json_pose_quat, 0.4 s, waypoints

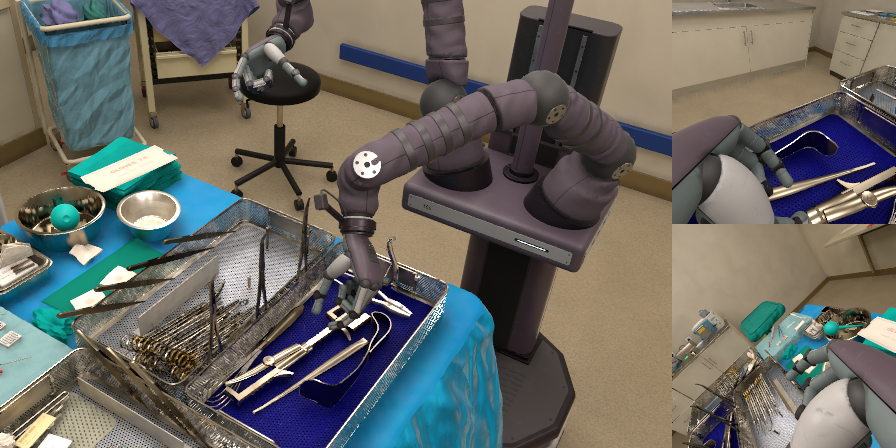R 440 -428 309, 60 73 -33, 72 -67 -17, 82, tips 15 -25 137, 15 109 141, 6 35 80, -9 32 71, -23 31 63. L 747 -88 97, 53 -26 -81, -30 -95 11, 13, tips 15 -21 140, 15 -63 140, 7 -35 80, -9 -32 71, -23 -32 63. Camera 1527 366 946, -70 -40 -59, -53 85 5
{"right": {"position": [0.440, -0.428, 0.309], "rotation": [0.292, -0.767, -0.280, -0.498], "gripper": 0.082, "thumb": [0.015, -0.025, 0.137], "index": [0.015, 0.109, 0.141], "middle": [0.006, 0.035, 0.080], "ring": [-0.009, 0.032, 0.071], "little": [-0.023, 0.031, 0.063]}, "left": {"position": [0.747, -0.088, 0.097], "rotation": [0.098, 0.942, -0.126, 0.296], "gripper": 0.013, "thumb": [0.015, -0.021, 0.140], "index": [0.015, -0.063, 0.140], "middle": [0.007, -0.035, 0.080], "ring": [-0.009, -0.032, 0.071], "little": [-0.023, -0.032, 0.063]}}

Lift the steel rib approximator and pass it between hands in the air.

{"right": {"position": [0.440, -0.429, 0.309], "rotation": [0.291, -0.767, -0.280, -0.498], "thumb": [0.015, -0.024, 0.137], "index": [0.016, 0.109, 0.141], "ring": [-0.009, 0.032, 0.070]}, "left": {"position": [0.753, -0.101, 0.032], "rotation": [0.098, 0.942, -0.125, 0.297], "middle": [0.007, -0.035, 0.079]}}
